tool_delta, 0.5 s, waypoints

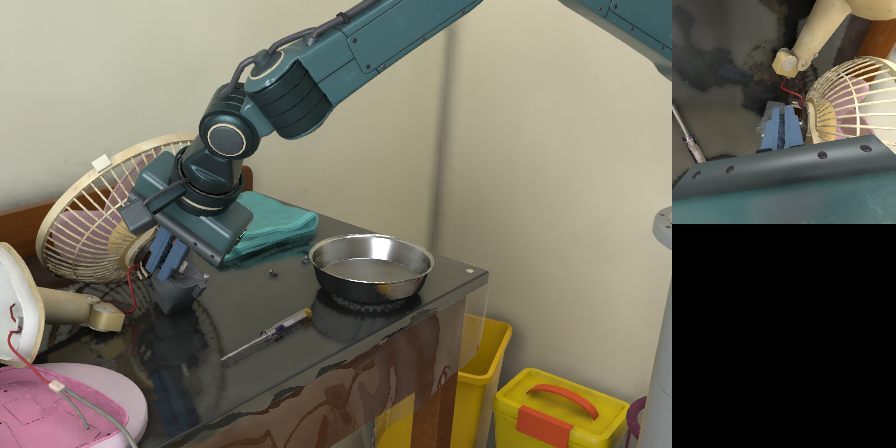R -169 355 809, -40 82 41, -83 -51 22, 5. Camera 426, 1 35 94, 100 -4 0

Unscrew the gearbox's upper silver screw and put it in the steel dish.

R499503500500500550502
